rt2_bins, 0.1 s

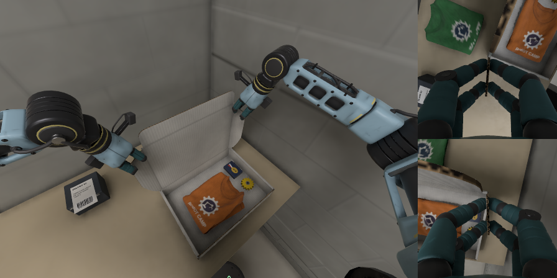R 585 -142 297, 27 26 -93, 71 -70 1, 0, tips 19 -6 130, 19 6 130, -19 7 131, -19 -5 131. L 392 186 296, 25 -18 -95, -58 -81 0, 0, tips 18 7 130, 19 -5 130, -19 -7 131, -19 5 130. Base. Head -3 49. Camera 132 -3 679, 66 -3 -75, -5 -100 0

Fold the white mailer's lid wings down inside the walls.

0 128 128 128 128 128 128 255 128 128 128 128 128 128 128 128 128 128 128 128 127 127 128 128 128 141 255 128 128 128 128 128 128 128 128 128 128 128 128 128 128 128 128 128
